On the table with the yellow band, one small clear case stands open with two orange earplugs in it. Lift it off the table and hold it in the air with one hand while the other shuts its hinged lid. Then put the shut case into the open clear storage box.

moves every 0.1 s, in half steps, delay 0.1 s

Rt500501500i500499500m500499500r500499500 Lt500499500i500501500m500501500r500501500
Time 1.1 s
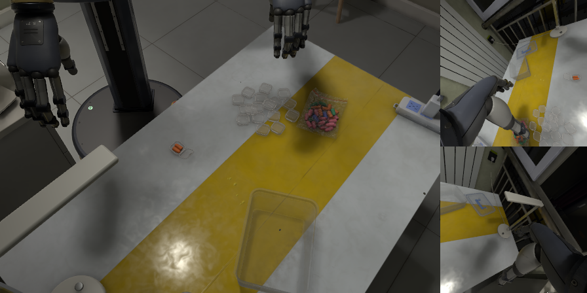C557 R434618355500600500504500400096t515488623i521606624m504606625r487607622l472604602e354573397 L532630408500600500496500600096t515512623i521394624m504394625r487393622l472396602e540634491

Rt500509501i500491501m500491500r500491500l500493504 L493504497500504500500t500491501i500509501m500509500r500509500l500507504
Rt500511501i500487501m500488500r500488500l500491505 L483512493500508500500t500489501i500513501m500512500r500512500l500509505
Rt500515501i500486501m500488500r500488500l501491504 L462528485500514500500t500485501i500514501m500512500r500512500l501509504
Rt500513500i500488500m500488500r500488500l501490504 L439546477500520500500t500487500i500512500m500512500r500512500l501510504
Rt500512500i500489500m500488500r500488500l500492503 L426556469500522500500t500489500i500510500m500512500r500512500l500508503
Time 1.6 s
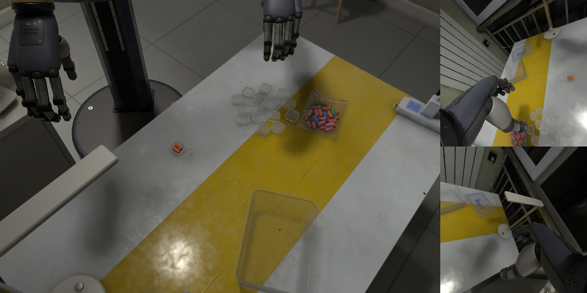C557 R434618355500600500504500400075t515502624i521591626m504593625r488593622l472595607e354573397 L526634406500600500503500600075t515498624i521409626m504407625r488406622l472405607e540635491

Rt500513500i500489500m500488500r500488500l500487502 L422558467500524500500t500488500i500506500m500504500r500507500l500507502
Rt500512500i500488500m500488500r500488500l500488500 L423558469498524501500t500497500m500503500l500505500
Rt500510500i500490500m500488500r500488500l500490499 L423558469498524501500t500490500i500505500m500503500r500501500
Rt500502500i500494500m500495500r500495500l500498499 L421558469498524501500t501478497i500512499m500508499
Rt500502500i500497500m500496500r500496500l500496500 L422558467498524501500t500503500i500499500m500502500r500501500e519446469
